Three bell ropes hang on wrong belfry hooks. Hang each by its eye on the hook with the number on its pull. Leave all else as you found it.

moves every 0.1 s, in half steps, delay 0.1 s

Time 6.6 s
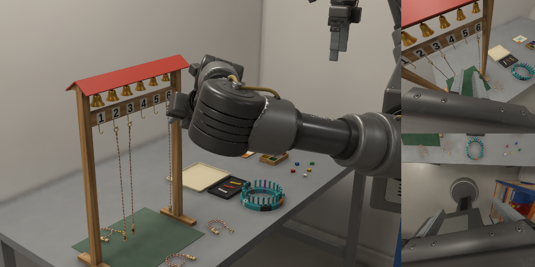C522 R591576586500600500541500591110e631513638 L486610555458554573590533528020e513567441

L449526515521466489500
L451526514521466489500
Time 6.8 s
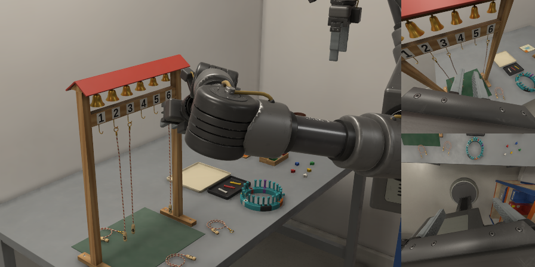C522 R591576586500600500541500591110e631513638 L481613557451550571587527541020e511569444

L452526512521466489500
L452526512522466491500e487522532
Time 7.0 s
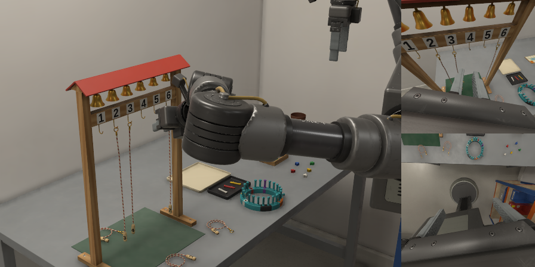C522 R591576586500600500541500591110e631513638 L475616558445547569582519553020e509573447

L456528512521468493500e487526532
L458528511521470493500
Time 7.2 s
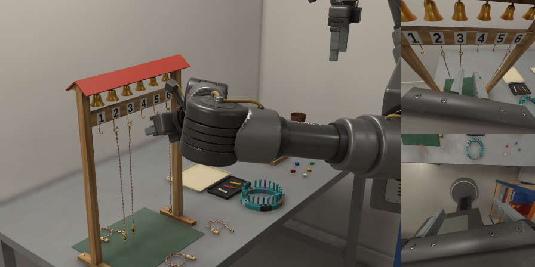C522 R591576586500600500541500591110e631513638 L470618559438544565576512564020e508575450

L466524509520474494500
L471520506516478496500
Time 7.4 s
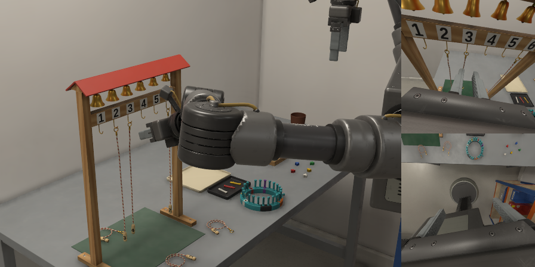C522 R592576586500600500541500591110e630513638 L466621560433541562569505572020e507578453

L484510504510486497500
L496504500
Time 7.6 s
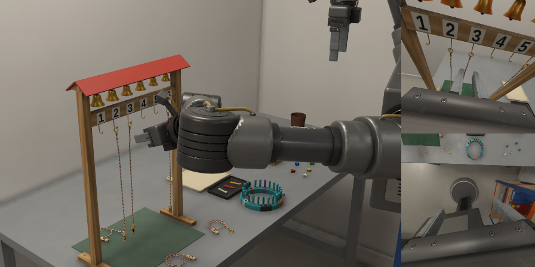C522 R591576586500600500541500591110e630513638 L464623561429539559564500577020e506581455

hold
hold
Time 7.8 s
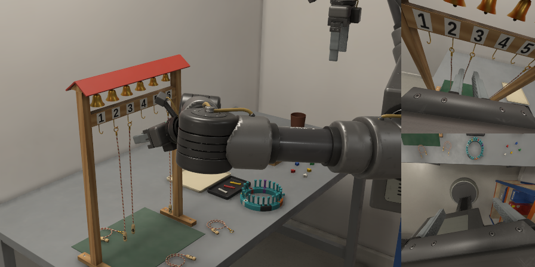C522 R591576586500600500541500591110e630513638 L463623561429539558563499578020e505582456

hold
L489494508
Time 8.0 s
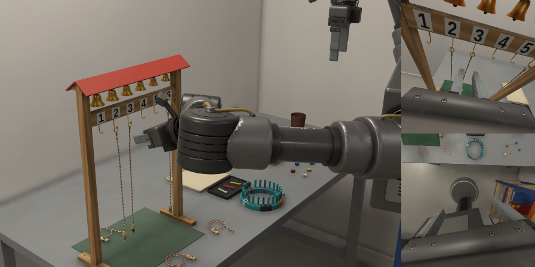C522 R592576586500600500541500591110e630513638 L464623561429539558563500578020e506582456

L480486517
L475484525
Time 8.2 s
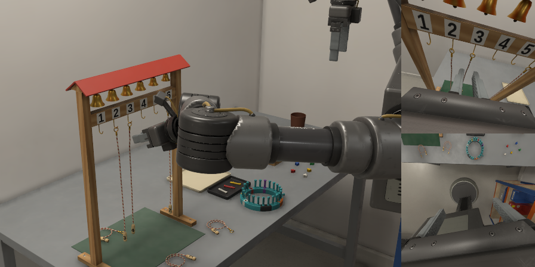C522 R591576586500600500541500591110e630513638 L462623562429539558563499578020e505582457

L473488526
L475496522
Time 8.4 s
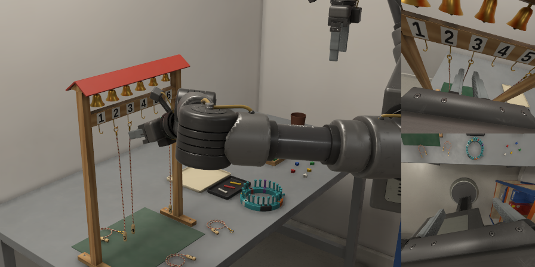C522 R591576586500600500541500591110e630513638 L460621564429539558563500577020e505581459

L483502516
L492504506
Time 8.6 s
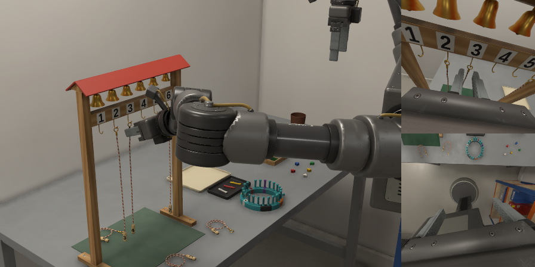C522 R591576586500600500541500591110e630513638 L457621567429539558563500577020e505581461

L496502502
hold
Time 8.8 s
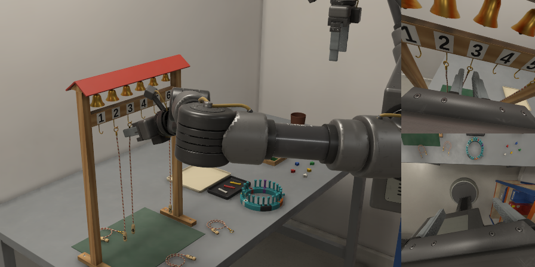C522 R591576586500600500541500591110e630513638 L456621567429539558563500577020e505582462

L500500500500500500480
hold
hold
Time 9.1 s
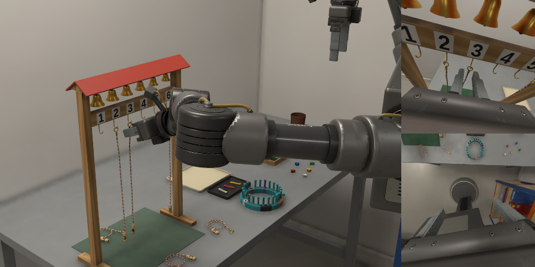C522 R591576586500600500541500591110e630513638 L456621567429539558563500577020e505582462

hold
hold
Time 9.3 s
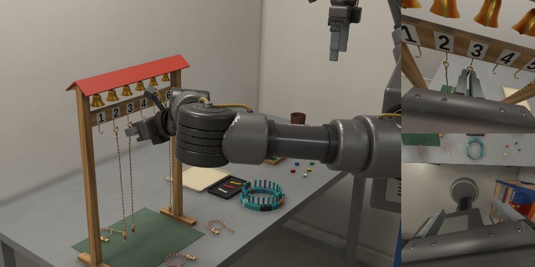C522 R591576586500600500541500591110e630513638 L456621567429539558563500577004e505582462

hold
hold
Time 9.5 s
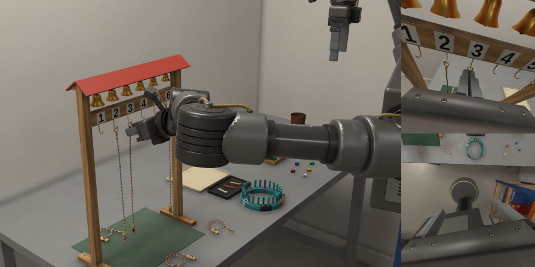C522 R591576586500600500541500591110e630513638 L456621567429539558563500577003e505582462

hold
L502496499
L504492498
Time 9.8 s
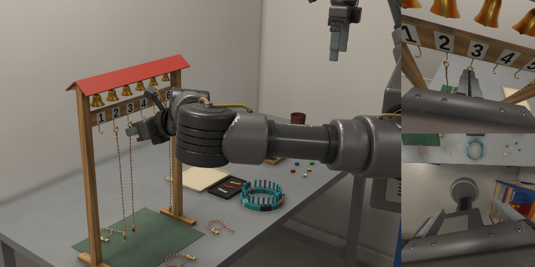C522 R591576586500600500541500591110e630513639 L456621567429539558563500577003e505582462

L505490497
L506490495
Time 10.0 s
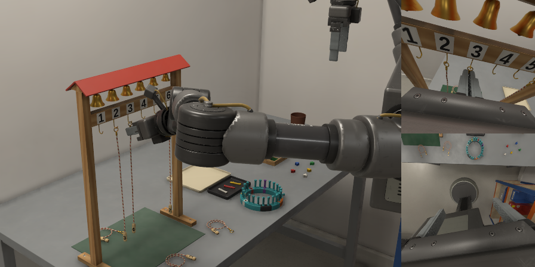C522 R591576586500600500541500591110e630513639 L457621567429539558563500577003e505582462

L508488494
L510488493
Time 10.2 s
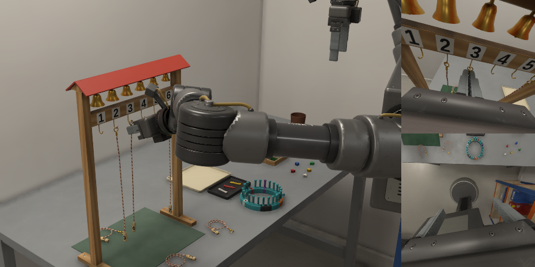C522 R591576586500600500541500591110e630513639 L457620566429539558563500577003e505581462

L522492491
L535498493e503488496
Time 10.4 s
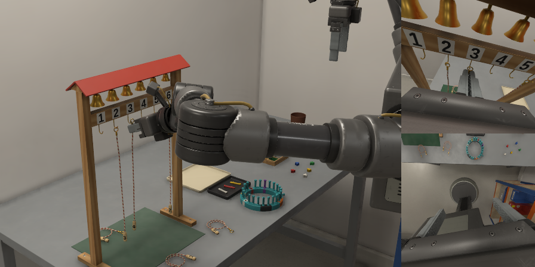C522 R591576586500600500541500591110e630513639 L458618566429539558563500578003e505580461

L544500511e500484518
L545498535
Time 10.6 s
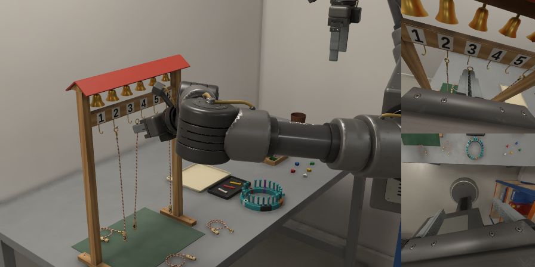C522 R591576586500600500541500591110e630513638 L462618565429539558563500578003e505579460

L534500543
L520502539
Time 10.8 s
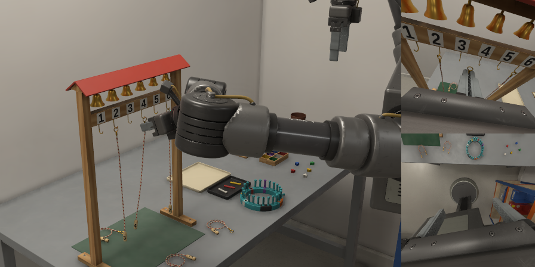C522 R592575586500600500541500591110e631513638 L467618569429539559563500577003e505578464

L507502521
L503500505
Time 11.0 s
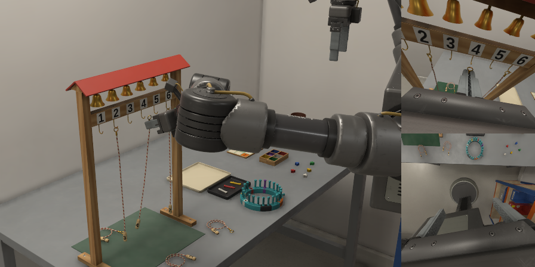C522 R592576586500600500541500591110e631513638 L468618573429539558563500577003e505577468

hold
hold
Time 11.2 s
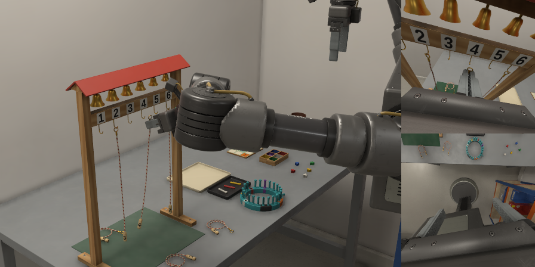C522 R591576586500600500541500591110e631513638 L469618573429539558563500578003e505577470

hold
hold
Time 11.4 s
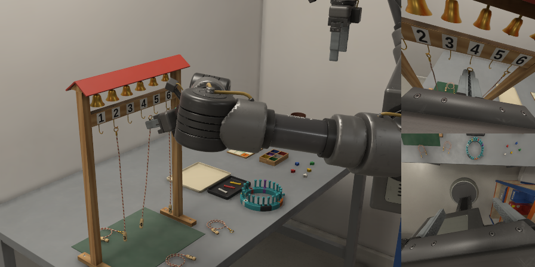C522 R591576586500600500541500591110e631513638 L469618572429539558563500578003e505577469

L500500500494500492500
L501500497486500482500
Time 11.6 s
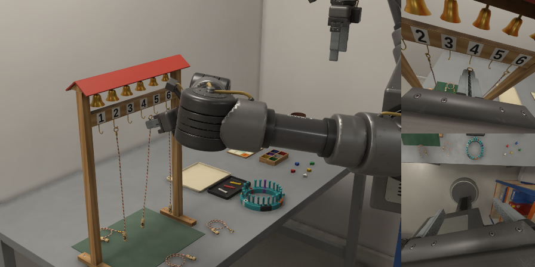C522 R591576586500600500541500591110e631513638 L469618573429539558563500577003e505577469

L503498496482500478500
L504498495482500478500
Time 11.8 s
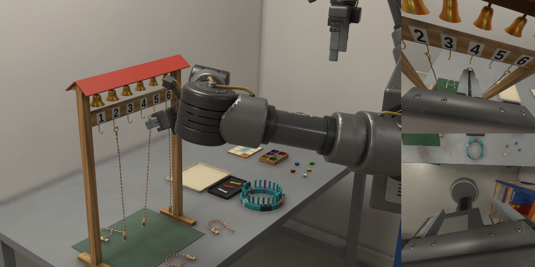C522 R591576586500600500541500591110e631513638 L469618572432547556563499577003e505575471

L505500497488500486500
L502498499495500494500
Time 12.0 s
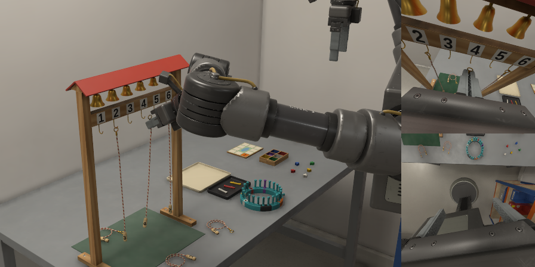C522 R592576586500600500541500591110e631513638 L469618572436555553563500577003e506572473

hold
hold
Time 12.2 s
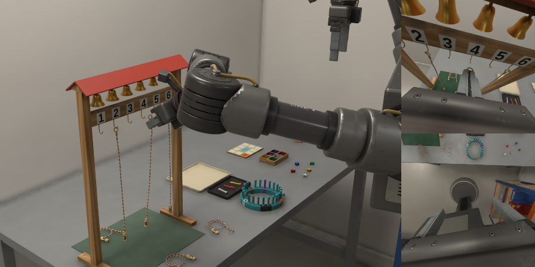C522 R592576586500600500541500591110e631513638 L469618572437557552563500577003e506570474

hold
hold
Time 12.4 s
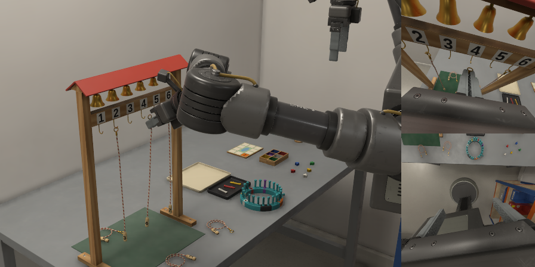C522 R591576586500600500541500591110e631513638 L469618572437557552563500577003e506570474

L492500506
L484502513
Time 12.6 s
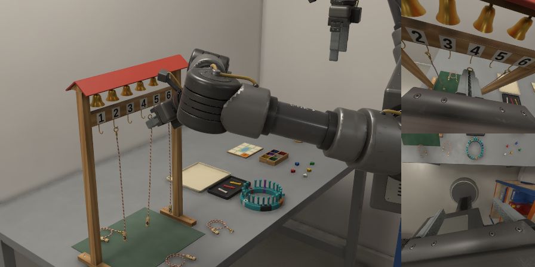C522 R591576586500600500541500591110e631513638 L469618572437557552563500577003e506570474

L482502514
L486504512
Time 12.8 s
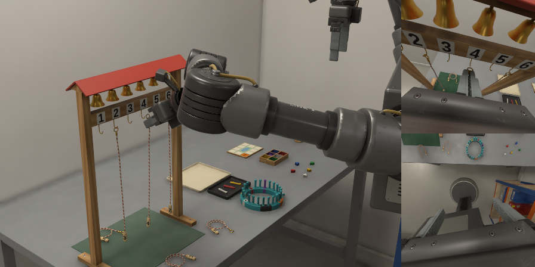C522 R592576586500600500541500591110e631513638 L467618574437557552563500577003e506571475

L490504507
L496506505
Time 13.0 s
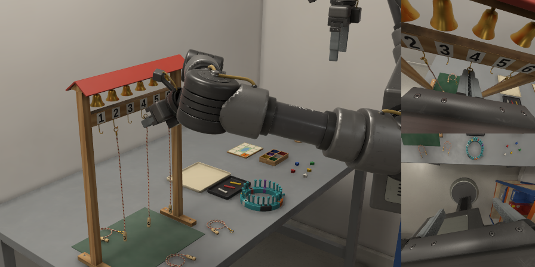C522 R591576586500600500541500591110e631513638 L466619575437557552563500577003e506571476

L496508502
L496510505
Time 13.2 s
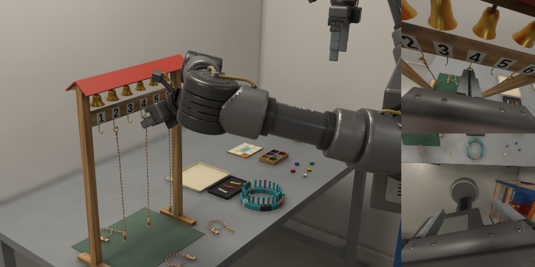C522 R591576586500600500541500591110e631513638 L465619575437557552563500577003e506572477

L494508505
L496508505
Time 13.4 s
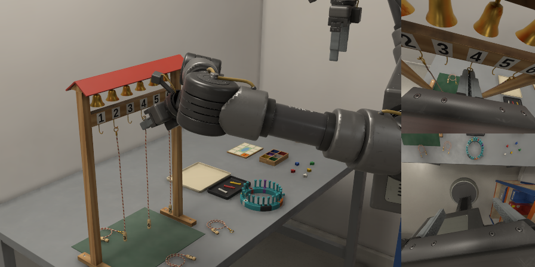C522 R591576586500600500541500591110e631513638 L465620576436557552563500577003e506573477

hold
L500502500
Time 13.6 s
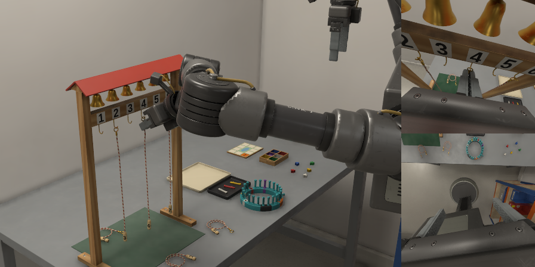C522 R591576586500600500541500591110e631513638 L464621576437557552563500577003e506573478

hold
hold
